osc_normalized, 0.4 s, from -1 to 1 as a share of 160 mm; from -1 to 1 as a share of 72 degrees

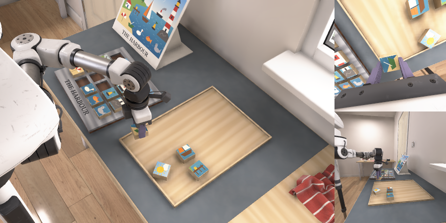R 540 -19 84, 0 -1 -100, -39 -92 1, 44. Base. Camera 100 -552 982, 47 44 -76, 71 -71 3

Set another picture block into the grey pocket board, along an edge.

[0.052, 0.707, 0.035, 0.001, -0.001, -0.360, 0.38, 0.000, 0.000, 0.000]
